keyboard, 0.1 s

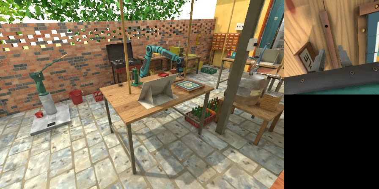R 483 624 1743, 0 100 0, 51 0 -86, 34. Base. Camera 697, -2 45 89, 100 5 0

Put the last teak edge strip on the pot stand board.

> f1
